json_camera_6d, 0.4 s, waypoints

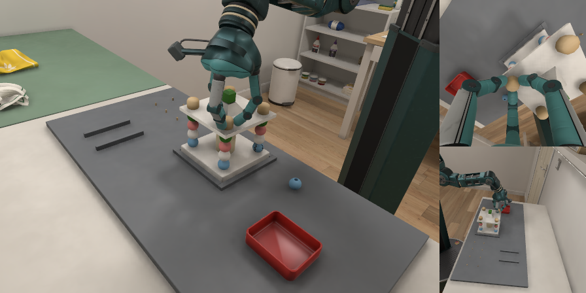R 14 -53 572, -5 83 56, 48 -47 74, 22, tips 0 -19 152, 17 10 152, -17 10 152. Base. Camera 429, 5 -83 -56
{"arm": {"position": [0.014, -0.053, 0.572], "rotation": [-0.875, -0.307, 0.375, 0.482, -0.467, 0.742], "gripper": 0.022, "thumb": [0.000, -0.019, 0.152], "index": [0.017, 0.010, 0.152], "middle": [-0.017, 0.010, 0.152]}, "base": [0.000, 0.000, 0.000]}

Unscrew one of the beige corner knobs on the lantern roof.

{"arm": {"position": [0.014, -0.054, 0.573], "rotation": [-0.924, 0.174, -0.341, -0.379, -0.535, 0.755], "gripper": 0.005, "thumb": [0.000, -0.003, 0.145], "index": [-0.003, -0.002, 0.141], "middle": [0.001, 0.000, 0.141]}, "base": [0.000, 0.000, 0.000]}
